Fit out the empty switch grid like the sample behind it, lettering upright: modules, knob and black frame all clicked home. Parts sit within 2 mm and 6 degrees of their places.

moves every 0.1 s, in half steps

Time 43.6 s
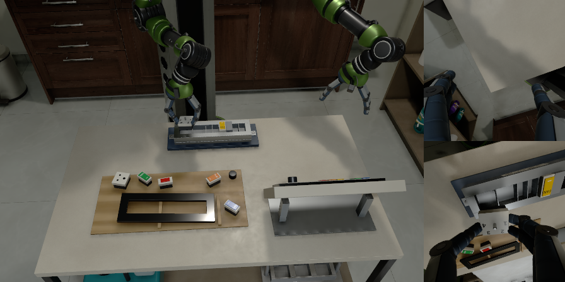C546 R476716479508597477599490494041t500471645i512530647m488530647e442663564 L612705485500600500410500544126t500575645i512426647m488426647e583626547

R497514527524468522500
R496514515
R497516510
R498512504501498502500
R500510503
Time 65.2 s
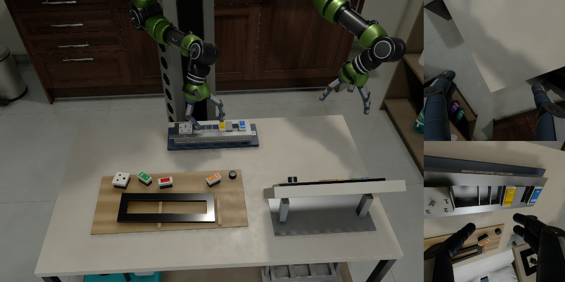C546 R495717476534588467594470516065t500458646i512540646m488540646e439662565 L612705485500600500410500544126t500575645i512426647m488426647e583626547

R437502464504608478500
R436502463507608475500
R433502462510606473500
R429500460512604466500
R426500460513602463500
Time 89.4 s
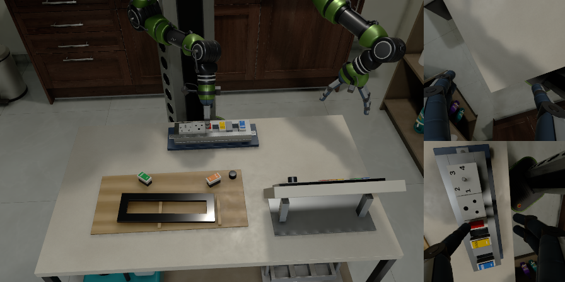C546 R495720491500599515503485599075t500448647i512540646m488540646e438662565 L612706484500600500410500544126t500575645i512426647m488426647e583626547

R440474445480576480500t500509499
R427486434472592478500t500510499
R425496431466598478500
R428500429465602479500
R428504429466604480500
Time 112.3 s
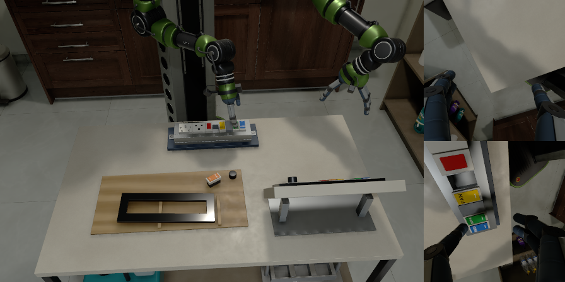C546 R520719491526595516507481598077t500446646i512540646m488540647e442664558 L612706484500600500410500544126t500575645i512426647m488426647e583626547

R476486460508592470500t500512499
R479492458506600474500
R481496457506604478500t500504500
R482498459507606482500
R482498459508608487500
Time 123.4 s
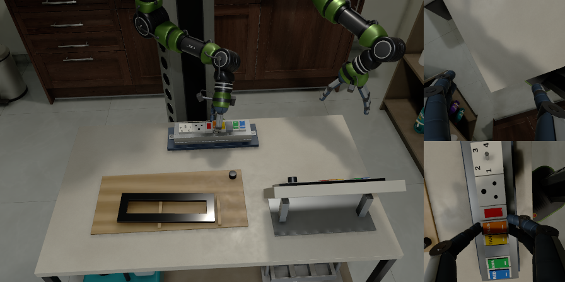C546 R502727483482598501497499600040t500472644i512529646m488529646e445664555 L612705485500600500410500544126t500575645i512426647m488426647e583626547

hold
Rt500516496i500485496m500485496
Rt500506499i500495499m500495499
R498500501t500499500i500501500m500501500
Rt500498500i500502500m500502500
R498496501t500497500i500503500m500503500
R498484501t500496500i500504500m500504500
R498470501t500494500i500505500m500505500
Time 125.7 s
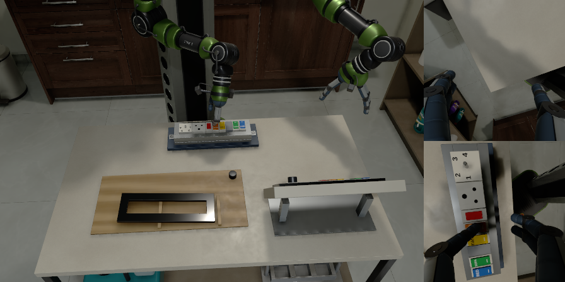C546 R501723492482598512497487599052t500467643i512536647m488536646e443664557 L612705485500600500410500544126t500575645i512426647m488426647e583625547

Rt500491504
Rt500490504
R493522508t500499503i500496500m500496501
R496506508t500501502i500495500
R499486506t500502501i500495500m500495500
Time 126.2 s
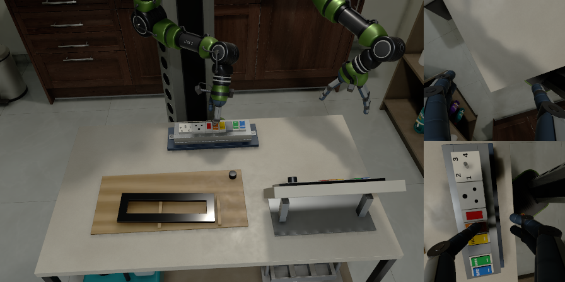C546 R501723492482598511497488599049t500467645i512534647m488534647e443664557 L612705485500600500410500544126t500575645i512426647m488426647e584625547

R500472497508508497500t500502500i500498500m500498500
R505462479501518492500t500511497i500493498m500493498
R510466443494542485500t500518495i500486497m500487497
R518480410490564483500t500498500i500499500m500499500
R526496382486582481500t500492502
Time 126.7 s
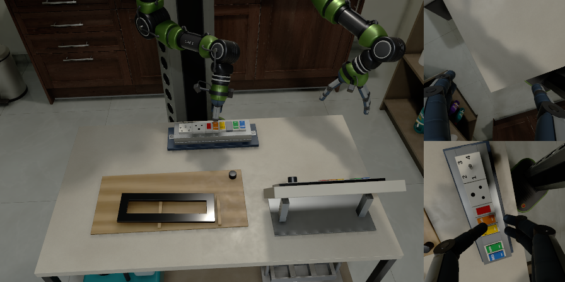C546 R503718484492599514516487598027t500479643i512523645m488524645e448664553 L612705485500600500410500544126t500575645i512426647m488426647e583626548

R526506370483590480500
R528510366481594481500
R528514366481594484500
R530518364480588490500
R529524370483580497500
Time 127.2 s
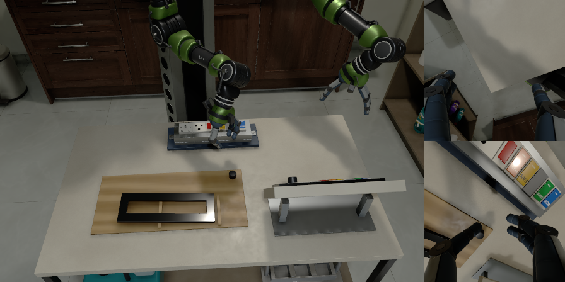C546 R511720455511599501574492567042t500470645i512529646m488529646e464662534 L612705484500600500410500544126t500575645i512426647m488426647e583626548

R526532387493566508500
R522540412503548515500
R514538445510530517500
R507532472511516515500
R501524494
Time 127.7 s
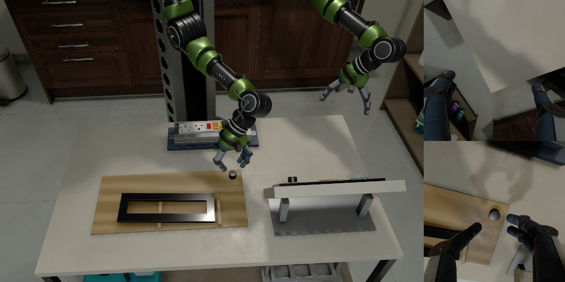C546 R516728437502600498592499538042t500469645i512529646m488529646e481650511 L612705484500600500410500544126t500575645i512426647m488426647e583626548

R498516501504502505500
R496512505
R500506503
R500504503
hold
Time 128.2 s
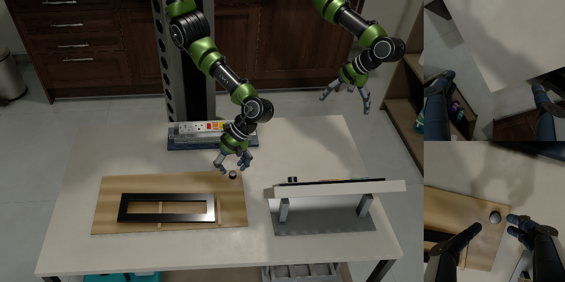C546 R516731437499600500593501536042t500469645i512529646m488529646e483648508 L612705485500600500410500544126t500575645i512426647m488426647e583626548

hold
hold
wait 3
R498498504
hold
hold
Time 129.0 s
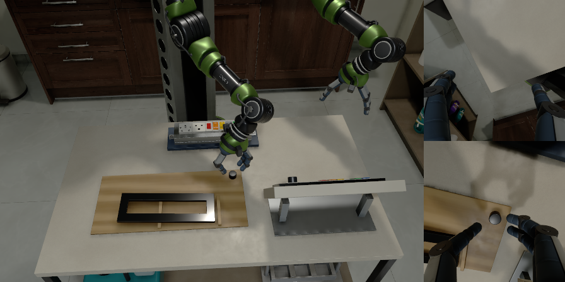C546 R516731437499600501593501536042t500469645i512529646m488529646e483648509 L612705484500600500410500544126t500575645i512426647m488426647e583626548

hold
R498514504499500498500t500504500i500496500m500496500
R499530506t500505500i500495500
R499538506499500498500m500496500
R500532503t500505500i500495500m500496500
R500522503t500504500i500495500m500496500
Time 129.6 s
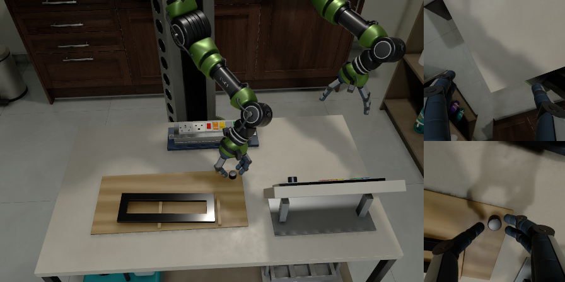C546 R516737437500600500593500537032t500475645i512524646m488525646e484647507 L612705484500600500410500544126t500575645i512426647m488426647e583626548

Rt500504500m500496500
Rt500504500i500495500m500496500
Rt500504500i500496500m500496500
Rt500504500i500495500m500496500
Rt500504500i500495500m500496500
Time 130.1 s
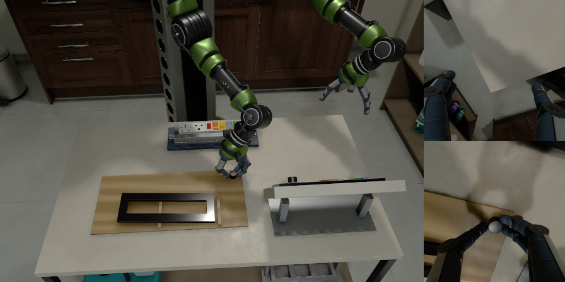C546 R516738437500600500593500536021t500481645i512518647m488519646e484646507 L612705485500600500410500544126t500575645i512426647m488426647e583626548

Rt500499500i500501500m500496500
Rt500504499i500497499m500498500
Rt500513495i500490496m500492497
R497496502t500518493i500487495m500489496
R497478502499500498500t500516493m500489495
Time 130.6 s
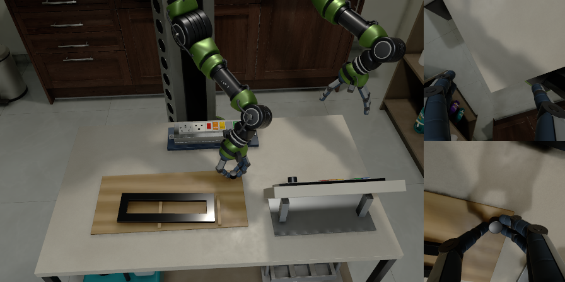C546 R516738437500600500593500536017t500483645i512516646m488517646e484646507 L612705484500600500410500544126t500575645i512426647m488426647e583626548

R496458505495500496500t500515494i500487495m500488495
R489444513485498489500i500486495
R480440524471496481500
R474440532464494477500t500516493i500485494m500486495
R466440542460494475500t500519492i500483494m500484494
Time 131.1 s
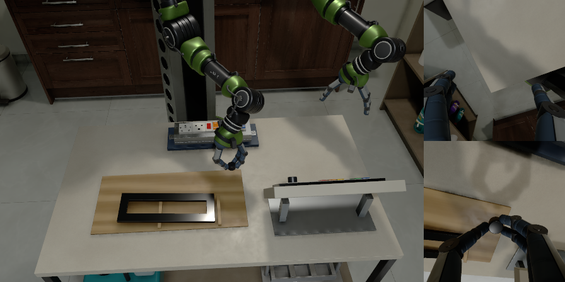C546 R513728440509599487592496538016t500484644i512516646m488517646e473657522 L612705484500600500410500544126t500575645i512426647m488426647e583626548

R444444566457492479500t500521490i500481492m500482493
R421448592458490483500
R404458612474488494500
R398466619495486506500t500520491
R397474617520486517500
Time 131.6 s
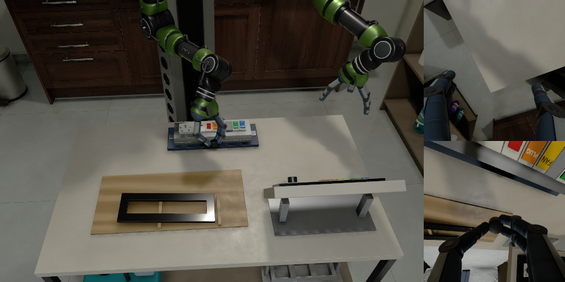C546 R497717457520592467589497546015t500484644i512516646m488517646e449664553 L612705485500600500410500544126t500575645i512426647m488426647e583626548

R398480611539484523500
R407486603549486523500
R417494593550490521500
R439504572538494515500
R457512549525498511500
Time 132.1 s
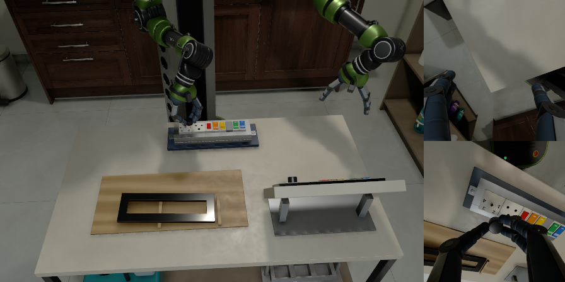C546 R479715477508600494585496553015t500484644i512516646m488517646e443663564 L612705484500600500410500544126t500575645i512426647m488426647e583626547

R477516526514498505500
R489516513
R496514505
hold
R498504501
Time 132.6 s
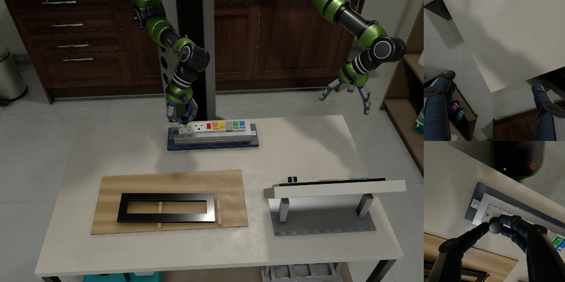C546 R474718482505600503584494554015t500484644i512516646m488517646e442663565 L612705485500600500410500544126t500575645i512426647m488426647e583626547

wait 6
R500500500
hold
hold
hold
R501508502500502500500
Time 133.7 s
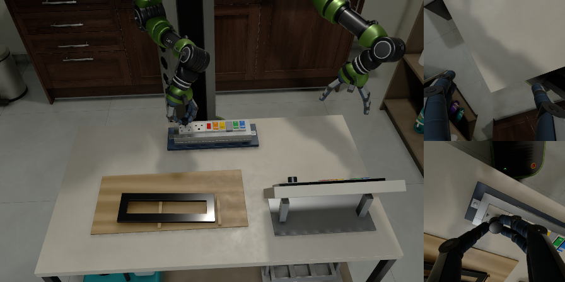C546 R474719482505600503584495554015t500484644i512516646m488517646e443663565 L612705485500600500410500544126t500575645i512426647m488426647e583626547

R504514502
R504520502
R503518500
R500518500
R498516501
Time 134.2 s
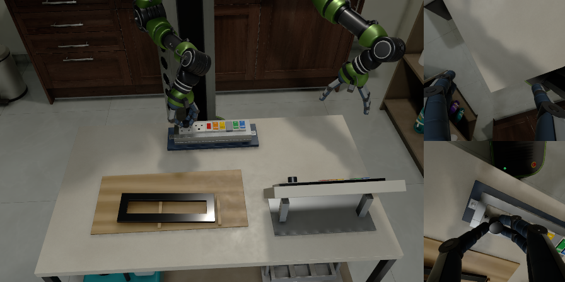C546 R475722482505600503585495553015t500484644i512516646m488517646e443663564 L612705485500600500410500544126t500575645i512426647m488426647e583626547

hold
R498510504501500502500
Rt500518492i500484494m500482492
R500502503
hold
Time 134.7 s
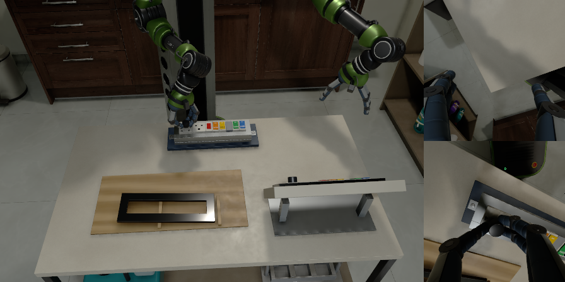C546 R475724482504600503585495553013t500485644i512514646m488516645e443663564 L612705485500600500410500544126t500575645i512426647m488426647e583626547

hold
Rt500509497i500492497m500491497
R501500502t500499500i500499500m500500501
R501498502t500499500i500501500m500502500
R501496502t500498500i500503500m500503500
